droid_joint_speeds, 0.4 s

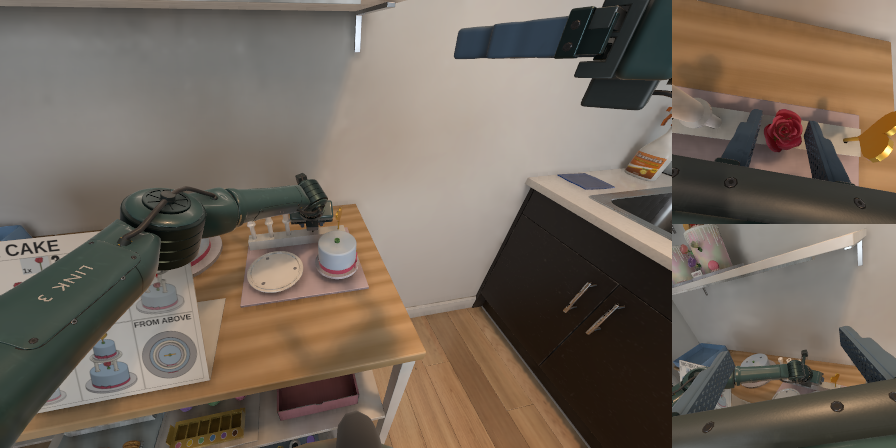R joints 71 55 -23 131 -104 59 33, 421 -130 521, 71 70 -7, 70 -71 -4, 110. L joints 86 6 -114 42 -110 49 64, 731 121 75, 60 12 -79, 19 -98 0, 45. Torso joints 446. Base. Camera 116 6 529, 80 6 -59, 7 -100 0

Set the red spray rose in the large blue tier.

[0.00, 0.00, 0.00, 0.00, 0.00, 0.00, 0.00, 0.00, 0.00, 0.00, 0.00, 0.00, 0.00, 0.00, -0.01, 0.64, 0.000, 0.000, 0.000, 0.000]
